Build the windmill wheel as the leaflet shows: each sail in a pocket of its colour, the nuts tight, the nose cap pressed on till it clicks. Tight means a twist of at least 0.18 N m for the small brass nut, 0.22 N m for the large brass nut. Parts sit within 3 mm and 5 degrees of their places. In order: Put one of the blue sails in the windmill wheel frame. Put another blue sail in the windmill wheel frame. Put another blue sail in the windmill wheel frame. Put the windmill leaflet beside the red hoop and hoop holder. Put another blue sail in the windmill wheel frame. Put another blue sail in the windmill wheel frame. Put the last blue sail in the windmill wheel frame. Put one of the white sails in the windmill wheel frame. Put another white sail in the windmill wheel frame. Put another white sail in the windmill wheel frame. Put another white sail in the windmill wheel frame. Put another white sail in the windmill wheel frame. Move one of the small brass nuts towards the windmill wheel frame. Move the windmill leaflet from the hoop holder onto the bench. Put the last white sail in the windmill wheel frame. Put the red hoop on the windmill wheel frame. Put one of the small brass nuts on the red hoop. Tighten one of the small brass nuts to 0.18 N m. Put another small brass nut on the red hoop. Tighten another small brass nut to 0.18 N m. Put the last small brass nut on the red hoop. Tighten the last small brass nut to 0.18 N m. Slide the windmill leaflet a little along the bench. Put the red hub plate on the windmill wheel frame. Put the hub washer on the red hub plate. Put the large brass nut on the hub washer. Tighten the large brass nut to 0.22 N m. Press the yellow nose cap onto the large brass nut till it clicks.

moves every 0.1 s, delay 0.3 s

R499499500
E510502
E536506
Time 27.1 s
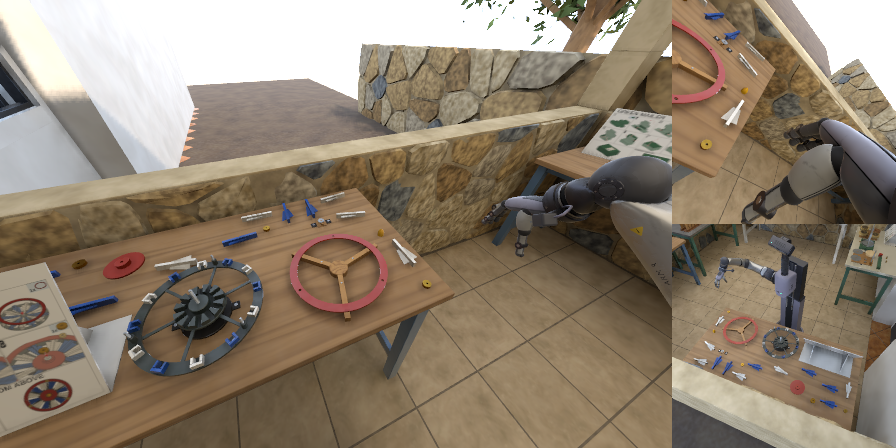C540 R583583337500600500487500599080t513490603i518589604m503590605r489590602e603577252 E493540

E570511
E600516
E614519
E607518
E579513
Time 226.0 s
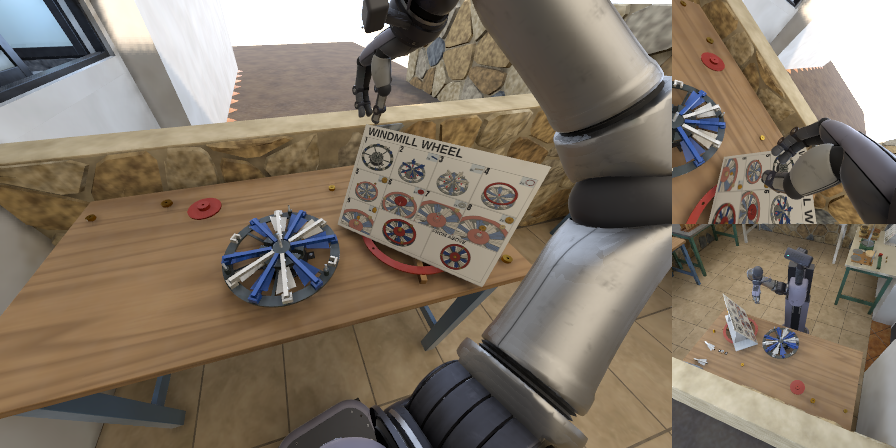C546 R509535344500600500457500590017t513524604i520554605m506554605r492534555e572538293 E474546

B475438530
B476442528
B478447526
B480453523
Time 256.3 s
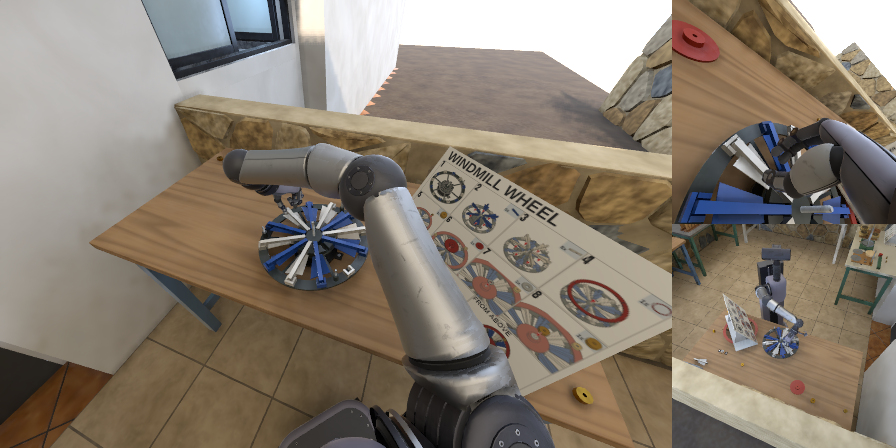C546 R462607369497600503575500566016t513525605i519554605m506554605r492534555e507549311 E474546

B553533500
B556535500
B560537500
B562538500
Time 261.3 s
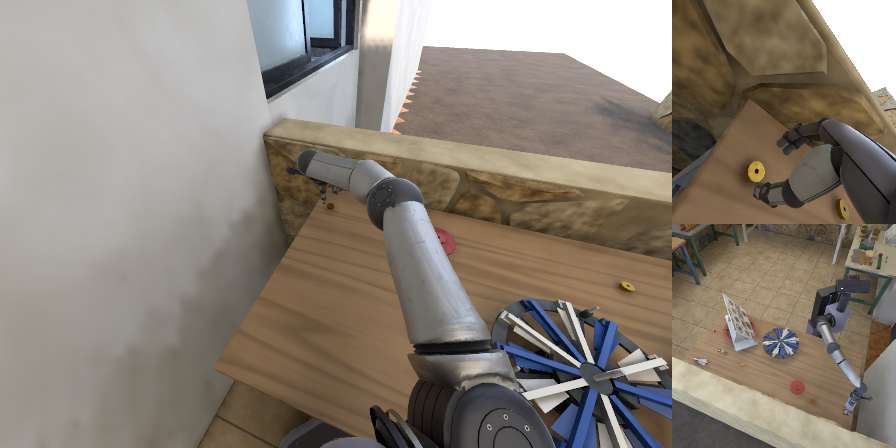C546 R490623400500600500557500582046t513510605i520569605m506569605r492534555e519563318 E474546

Rt500504500i500495500m500495500
R500502499t500504500i500495500m500495500
Rt500505500i500495500m500495500
Rt500505500i500495500m500495500
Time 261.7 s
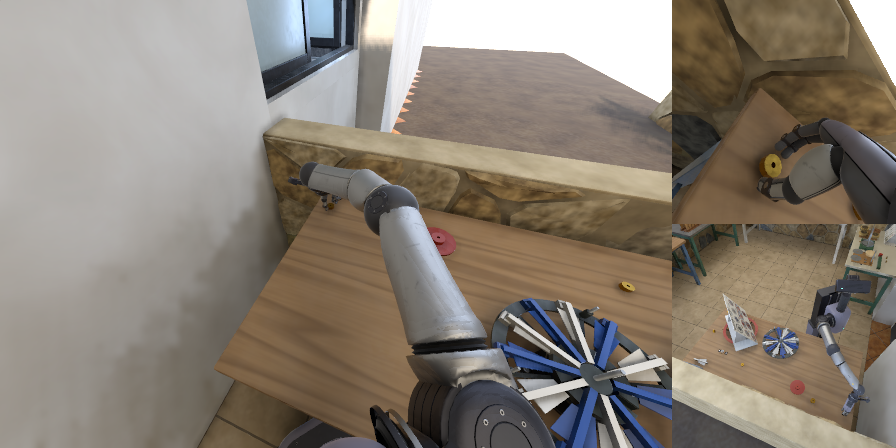C546 R490633399500600500557500582032t513517605i519562605m506561605r492534555e518567319 E474546

Rt500505500i500495500m500495500
Rt500505500i500495500m500495500
Rt500502500i500499500m500499500
Rt500508498i500496499m500498499r500500499
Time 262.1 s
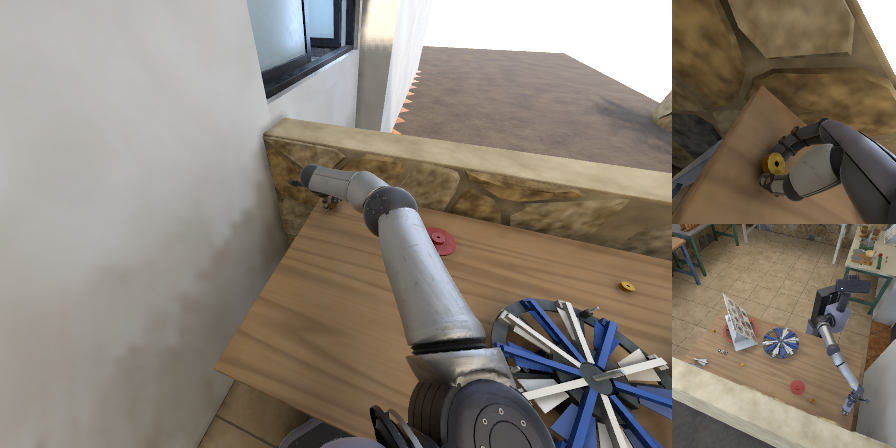C546 R490633399500600500557500582021t513521605i520556606m506555605r492534555e518568319 E474546

Rt501515495i499493497m499495497r500500497
R499497499t502518494i499491497m499492497
R499495499
R500487498t502517495i498489497m500492497r500500498
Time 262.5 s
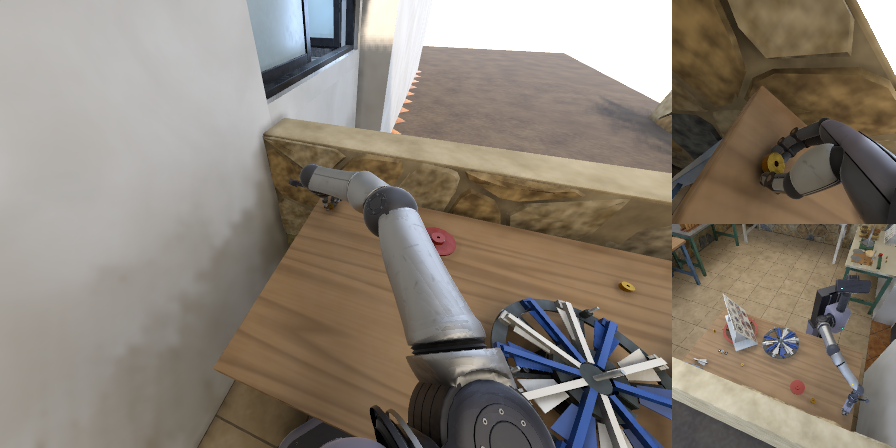C546 R490633399500600500557500582019t513523605i520555606m506554605r492534555e518568319 E474546

R503476497500501500500r500500498
R513468493500504500500r500500498e518479498
R528466487500507500500e531472497
R543472481500511500500r500500498e543471495
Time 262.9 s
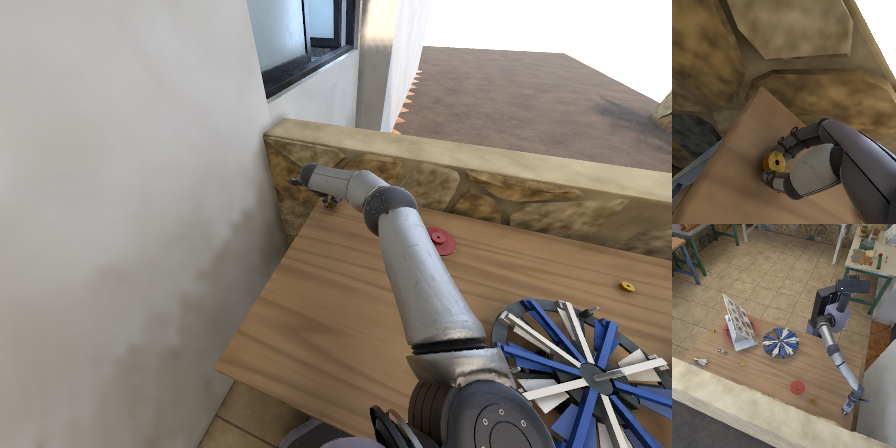C546 R490631399500600500557500582017t513524604i520555606m505553605r492534552e519566319 E474546

R554480477500514500500e549473492
R560488474499516500500
R563494473499516500500r500501499
R563497472499517500500
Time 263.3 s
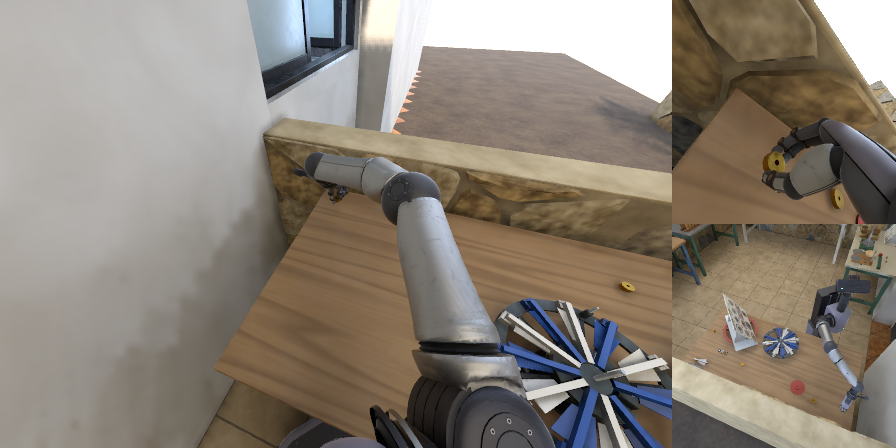C546 R500621396500600501564500577017t513524604i520555606m505553605r492534549e531556317 E474546

R564499472500517500500
R564499472500517500500r500501499e549496482
R564499472500517500500e549501480
R564499472499517500500e548505478
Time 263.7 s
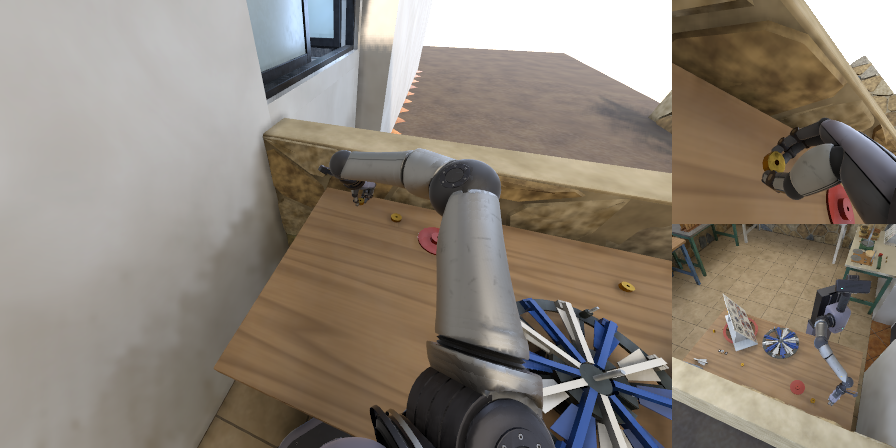C546 R518619388499600500575500566017t513524604i520555606m505553605r492535548e544552314 E474546

R564499472499517500500
R564499472499517500500
R563499472500517500500
R563499472500517499500
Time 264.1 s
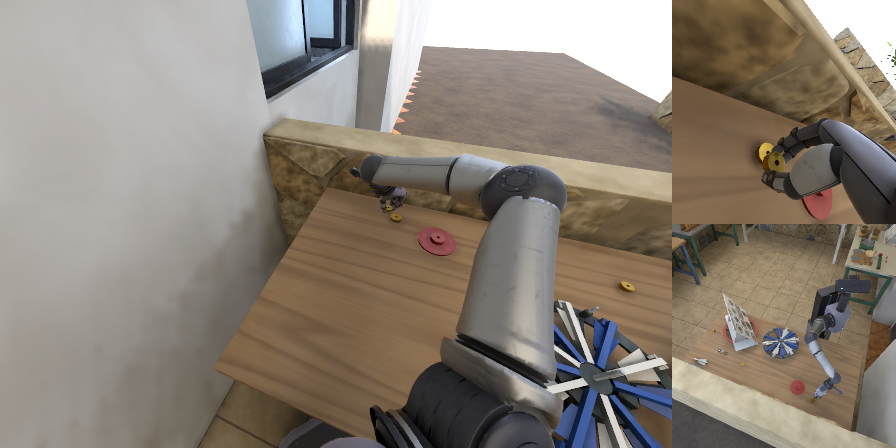C546 R542619379499600501588501548017t513524604i520555606m505553605r492536547e564551306 E474546

R563500473500516499500e542527470
R561500474500516499500
R558500475500515500500e537549470
R553500477500514500500
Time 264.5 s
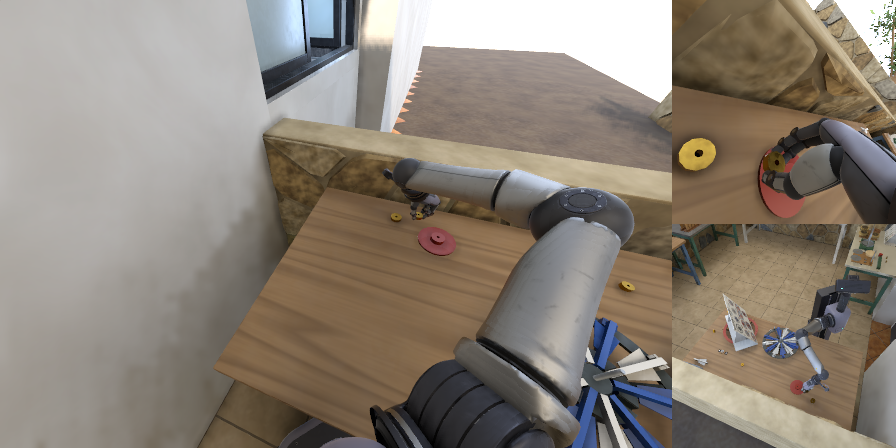C546 R563619370499600501595501530017t513524604i520555606m505553605r492536547e578556296 E474546

R553501477500514500500e520586476
R557504475499516500500e511574478
R562508472499517499500e508545477
R559513473499516499500e508524477
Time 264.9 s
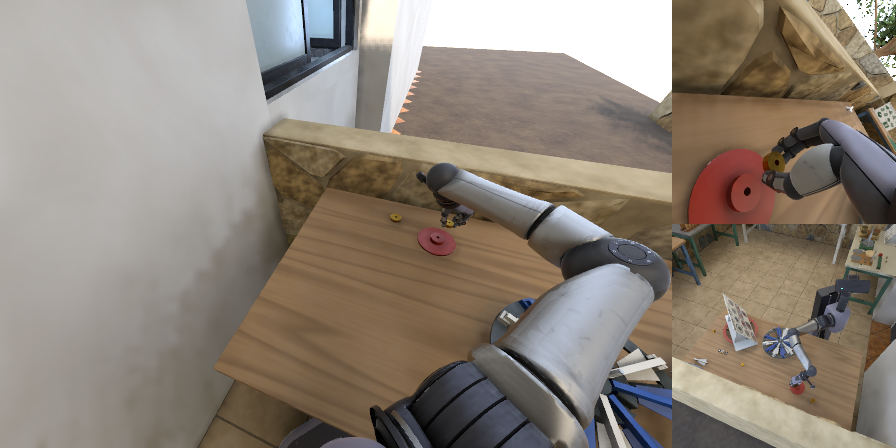C546 R582619363498600502599502514017t513524604i520555606m505553605r492536547e589579287 E474546

R545521479499512498500e507510481
R529527487500508498500e506501487
R514526493e504497492
R506521497e503495495
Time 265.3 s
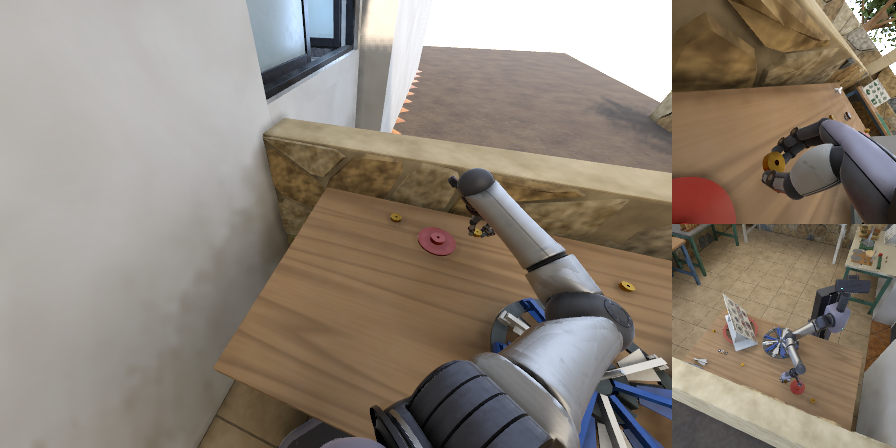C546 R600622355498600501600503497017t513524604i520555606m505553605r492536547e591591280 E474546

R502514499e501497499
R500510500500500500500
R499505500
hold
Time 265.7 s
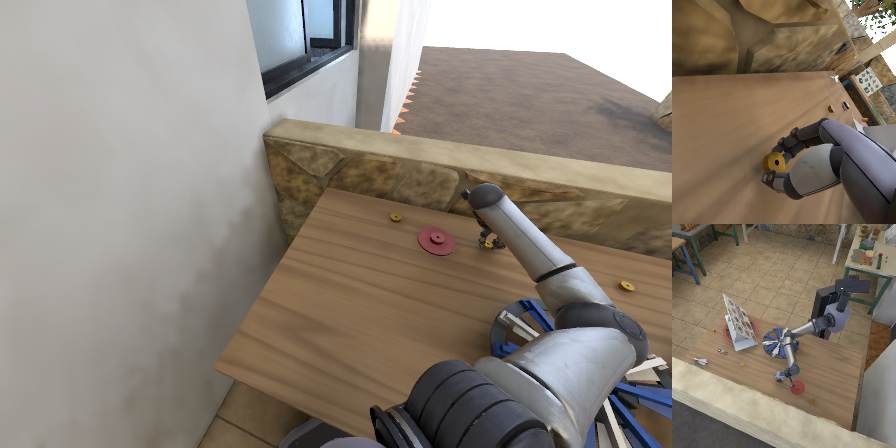C546 R606630352499600502600501492017t513524604i520555606m505553605r492536547e592590278 E474546

hold
hold
hold
hold
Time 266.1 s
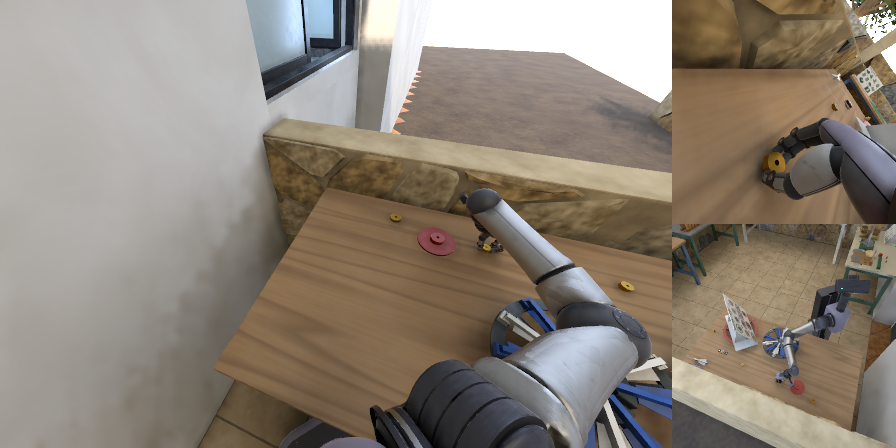C546 R606633352499600501600501492017t513524604i520555606m505553605r492536547e592590278 E474546

R499499500
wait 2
Rt501509498i499494499m500496499
R499499500t499500500i500499500m500499500
Rt500499500i500502500m500502500
Rt500498500i500503500m500503500
Rt500497500i500504500m500504500
R499498499t500493500i500507500m500508500r500499502
R499493500t500495500i500505500r500499504
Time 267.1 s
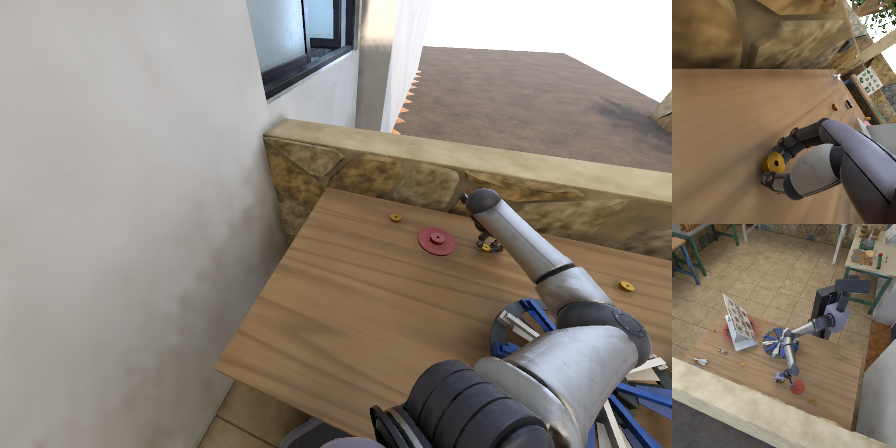C546 R606633353499600501600501492020t512522605i520555606m505553605r492536547e592590278 E474546

R498486500r500498505
R496478502500499500500r500499505
R494471504500498500500r500500504
R490462508500495501500r500500503
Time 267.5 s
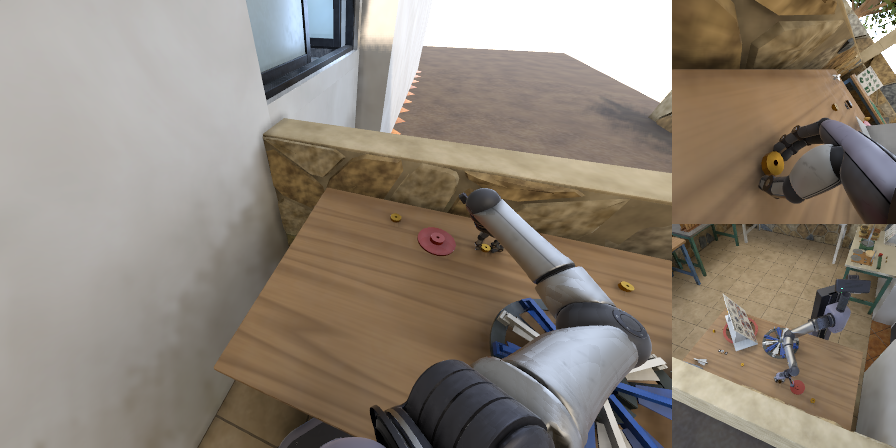C546 R606633353499600501600501492032t512517605i520562606m505561605r492535549e592590278 E474546

R486455511500493501500
R482447514500491501500
R479441516500489501500
R478437516499488502500
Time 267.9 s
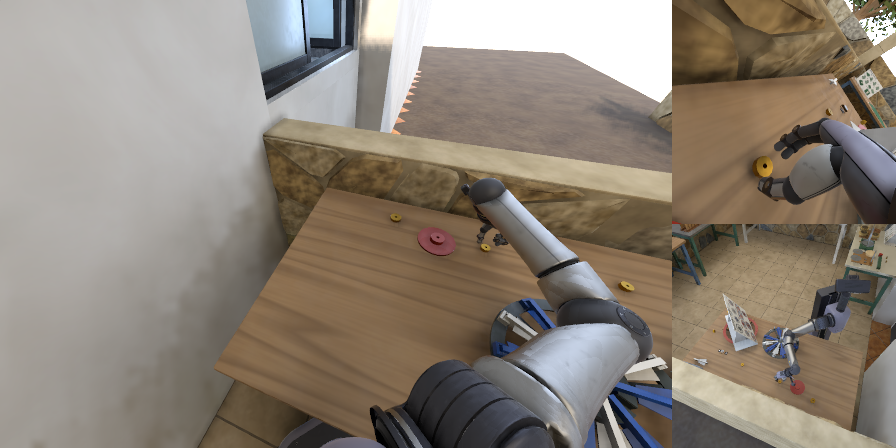C546 R604622354498600502600502495034t512516605i520563606m505563605r492534555e592587280 E474546

R478435514499487502500
R480433511499486502500
R481433509500485502500
R482432507500484503500
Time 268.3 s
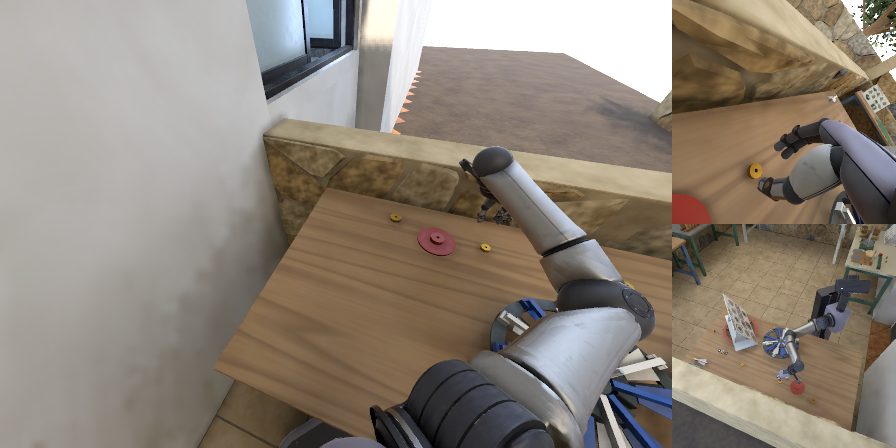C546 R598604359496600501600503507034t512516605i520563606m505563605r492534555e589578286 E474546

R482432506499484503500
R482432505499484503500
R482432505499484503500
R483432505499484503500
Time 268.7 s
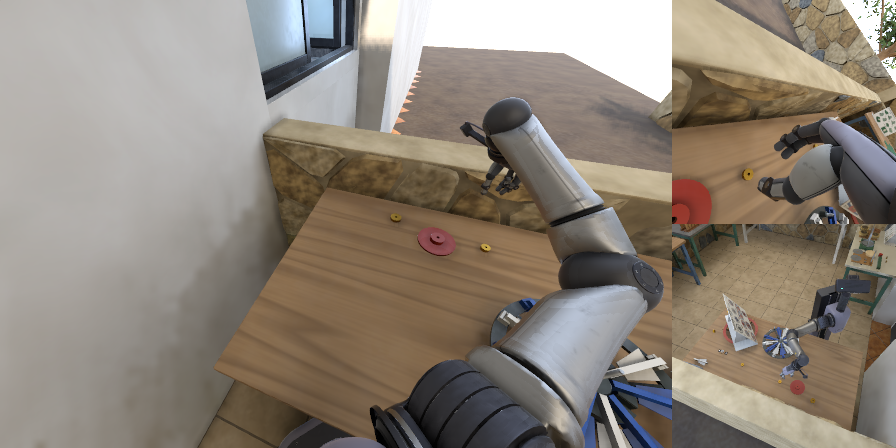C546 R592582363493600499597507524034t512516605i520563606m505563605r492534555e586567290 E474546

R483433505499484503500
R484437504499485503500
R485444503499487502500
R490462502499491501500
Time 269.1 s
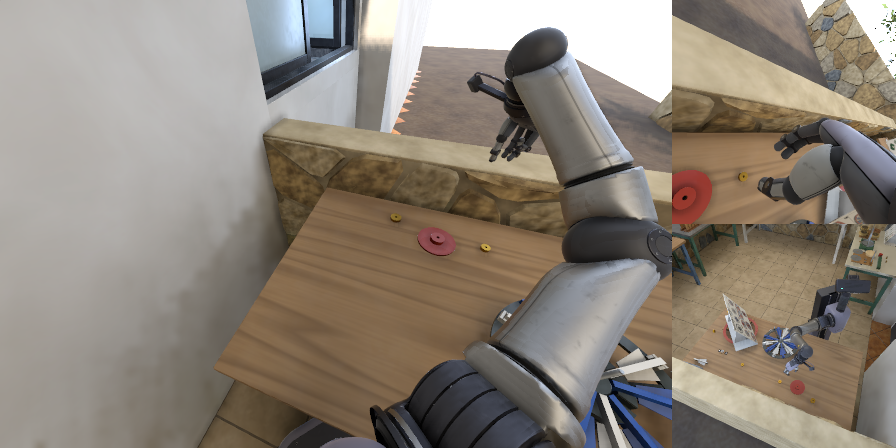C546 R586560364490599496591511541034t512516605i520563606m505563605r492534555e578552293 E474546

R494480501
hold
hold
hold
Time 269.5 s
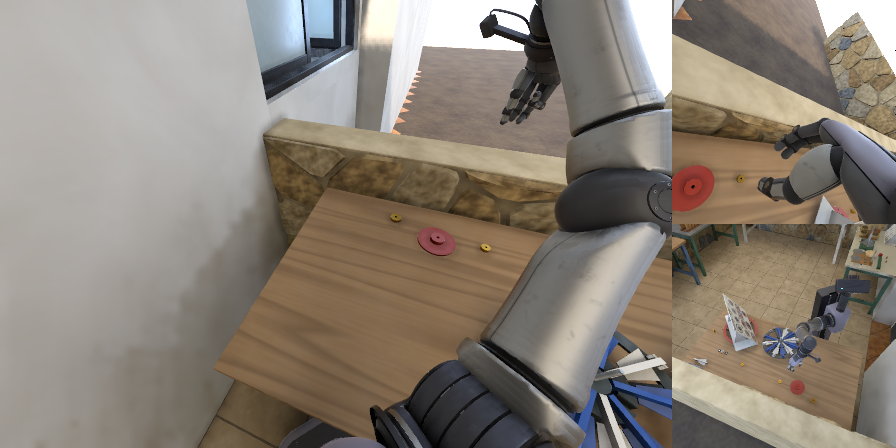C546 R582543365488599493584513553034t512516605i520563606m505563605r492534555e569541296 E474546

hold
B499499497
B495495490
B490489479
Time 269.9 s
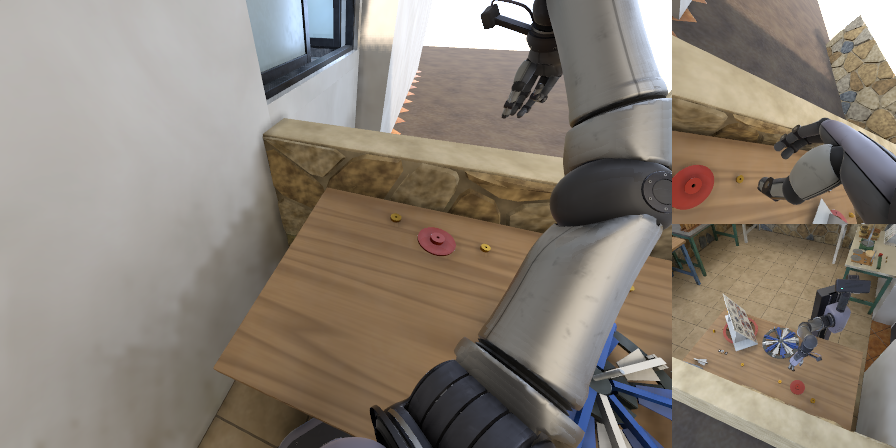C546 R582542366489599493583513553034t512516605i520563606m505563605r492534555e568541296 E474546

B485483467
B480478455
B475474445
B470470437
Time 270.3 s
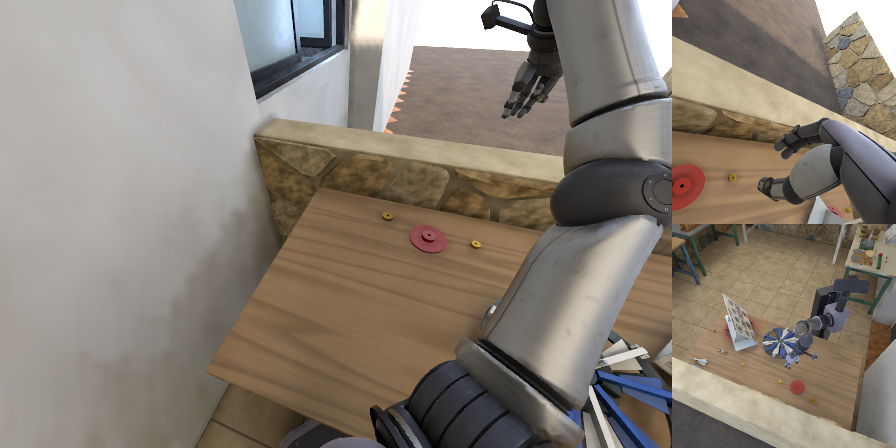C546 R582542366489599493584513553034t512516605i520563606m505563605r492534555e567541296 E474546

B467466430
R500498497 B464464424
B462462420
B460462418
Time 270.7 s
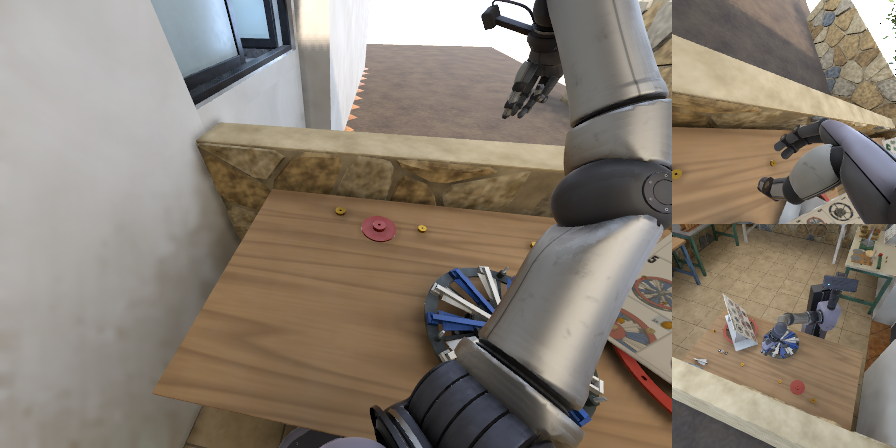C546 R582542366489599493584513553034t512516605i520563606m505563605r492534555e569541295 E474546

B460461417
B461462418
B463463421
B465465426
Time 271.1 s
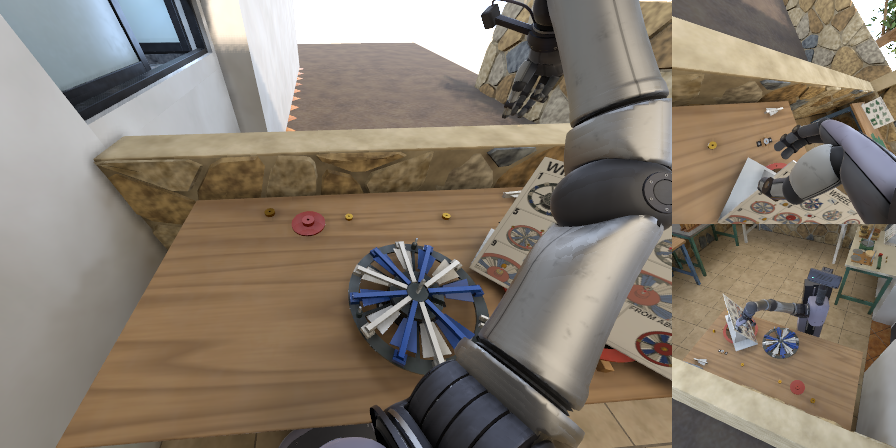C546 R582542365488599493583514553034t512516605i520563606m505563605r492534555e568541295 E474546

B469468433
B473472441
R497499500500500500500 B477476450
B481481460
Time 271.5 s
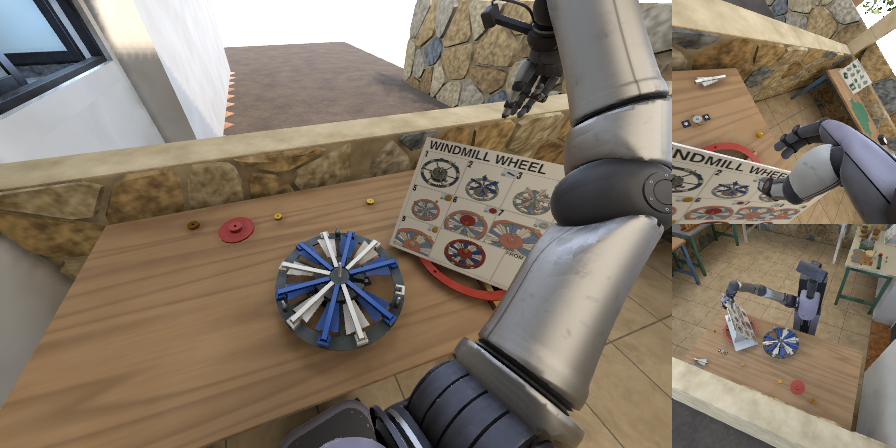C546 R582542365488599493583514553034t512516605i520563606m505563605r492534555e568541295 E474546

B487486471
B493492483
hold
hold
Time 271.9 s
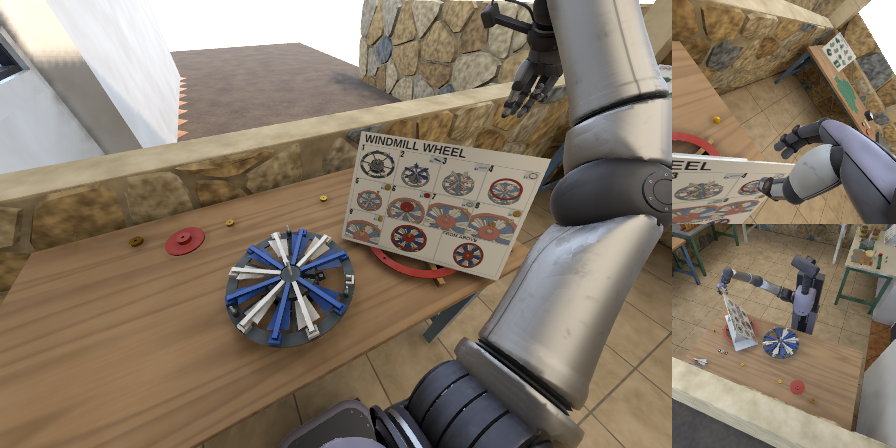C546 R581542366488599493583514553034t512516605i520563606m505563605r492534555e567541296 E474546

hold
hold
hold
R492499503499494501500t500501500i500499500m500499500
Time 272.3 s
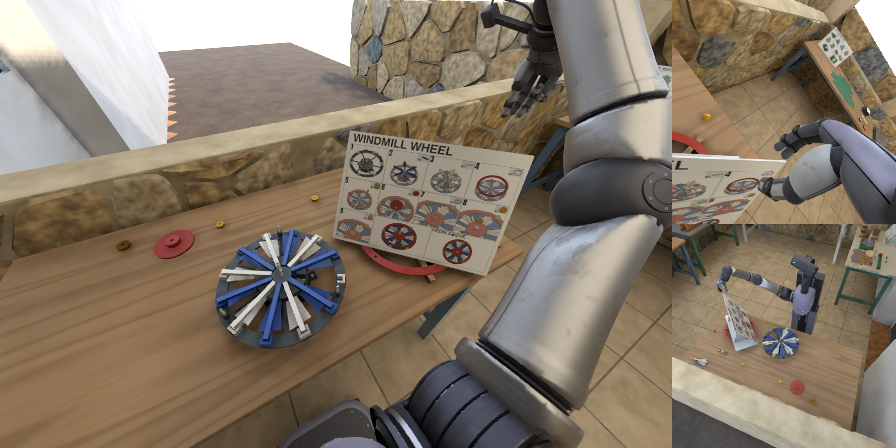C546 R582542366488599493583514553034t512516605i520563606m505563605r492534555e569541295 E474546

R482499508499488502500
R473499513498482502500
R469499516498478503500
R467499517497477503500
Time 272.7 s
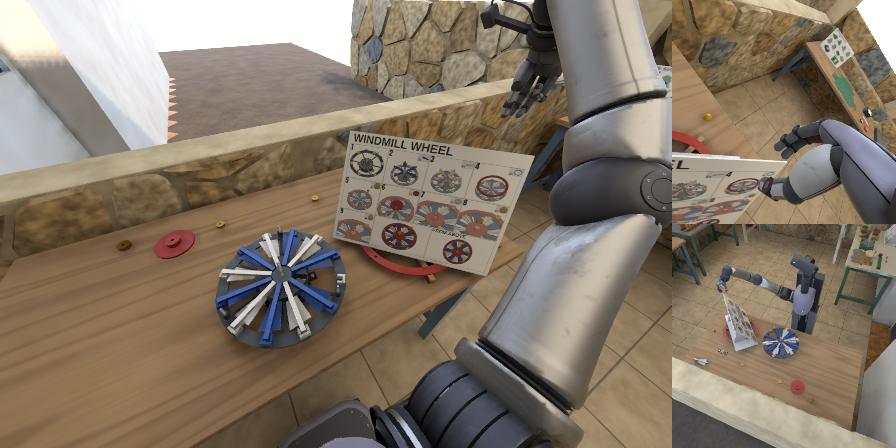C546 R581542366488599492582515556033t512516605i520562606m505562605r492534555e568541296 E474546

R466500518497476503500
R465502518497476503500
R465505518497476502500
R467512517497477502500
